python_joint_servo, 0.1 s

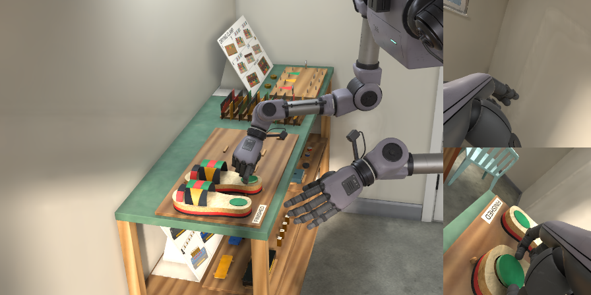R joints -4 1 95 32 -63 -70, 436 -195 48, 19 -6 -98, 52 85 5, 22, tips 15 21 108, 23 71 110, 5 45 66, -12 42 59, -27 39 53. L joints -36 16 127 -34 -29 113, 390 323 296, 76 -38 -53, -52 -84 -14, 96, tips 15 12 123, 26 -105 124, 5 -106 125, -16 -106 122, -40 -102 103. Torso joints 679. Base. Camera 658 1403 1010, -8 -88 -46, -99 12 -6
right.servo_j([-0.067, 0.009, 1.650, 0.554, -1.095, -1.215])
right.gripper.move(0.022)
right.move_thumb(0.015, 0.021, 0.108)
right.move_index(0.023, 0.071, 0.110)
right.move_middle(0.005, 0.045, 0.066)
right.move_ring(-0.012, 0.042, 0.059)
right.move_little(-0.027, 0.039, 0.053)
left.servo_j([-0.630, 0.276, 2.218, -0.586, -0.507, 1.971])
left.gripper.move(0.096)
left.move_thumb(0.015, 0.012, 0.123)
left.move_index(0.026, -0.105, 0.124)
left.move_middle(0.005, -0.106, 0.125)
left.move_ring(-0.016, -0.106, 0.122)
left.move_little(-0.040, -0.102, 0.103)
torso.move(0.679)
base.move(0.000, 0.000, 0.000)

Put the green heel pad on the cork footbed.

right.servo_j([-0.112, -0.012, 1.674, 0.529, -1.001, -1.283])
right.gripper.move(0.007)
right.move_thumb(0.017, 0.024, 0.108)
right.move_index(0.023, 0.068, 0.109)
right.move_little(-0.028, 0.039, 0.053)
